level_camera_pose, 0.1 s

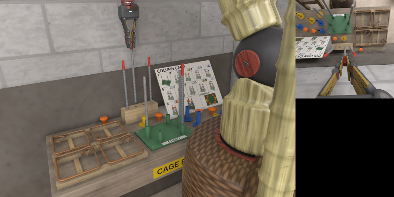R -88 95 1050, 0 100 0, -88 0 -47, 10. Base. Camera 518, -2 35 94, 100 5 0
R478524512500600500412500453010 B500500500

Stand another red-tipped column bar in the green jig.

R484516500500600500412500453000
